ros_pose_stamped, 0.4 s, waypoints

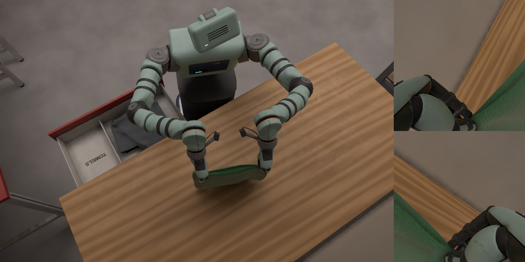R 673 -106 431, 0 0 -100, 100 0 0, 2, tips 12 28 105, 18 43 106, 3 42 105. L 672 110 431, 0 0 -100, -100 0 0, 0, tips 15 -27 105, 18 -42 105, 3 -38 104. Base. Camera 920 -131 1424, -40 3 -92, 14 99 -3
right_pose: {position: {x: 0.6727, y: -0.1062, z: 0.4314}, orientation: {x: 0.706, y: 0.709, z: -0.001, w: 0.001}}
right_gripper: {position: 0.0016}
right_thumb: {thumb_x: 0.0117, thumb_y: 0.0284, thumb_z: 0.1047}
right_index: {index_x: 0.0178, index_y: 0.0430, index_z: 0.1058}
right_middle: {middle_x: 0.0028, middle_y: 0.0422, middle_z: 0.1052}
left_pose: {position: {x: 0.6725, y: 0.1103, z: 0.4310}, orientation: {x: 0.707, y: -0.707, z: 0.000, w: 0.000}}
left_gripper: {position: 0.0001}
left_thumb: {thumb_x: 0.0152, thumb_y: -0.0273, thumb_z: 0.1050}
left_index: {index_x: 0.0177, index_y: -0.0416, index_z: 0.1052}
left_middle: {middle_x: 0.0033, middle_y: -0.0385, middle_z: 0.1043}
base: {forward: 0.0000, left: 0.0000, turn_left: 0.000}

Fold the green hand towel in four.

right_pose: {position: {x: 0.6727, y: -0.1063, z: 0.4314}, orientation: {x: 0.706, y: 0.709, z: -0.001, w: 0.001}}
right_gripper: {position: 0.0000}
right_thumb: {thumb_x: 0.0180, thumb_y: 0.0656, thumb_z: 0.0840}
right_index: {index_x: 0.0148, index_y: 0.0169, index_z: 0.0907}
right_middle: {middle_x: 0.0043, middle_y: 0.0299, middle_z: 0.0976}
left_pose: {position: {x: 0.6723, y: 0.1105, z: 0.4310}, orientation: {x: 0.707, y: -0.707, z: 0.000, w: 0.000}}
left_gripper: {position: 0.0000}
left_thumb: {thumb_x: 0.0178, thumb_y: -0.0663, thumb_z: 0.0834}
left_index: {index_x: 0.0148, index_y: -0.0171, index_z: 0.0901}
left_middle: {middle_x: 0.0043, middle_y: -0.0281, middle_z: 0.0981}
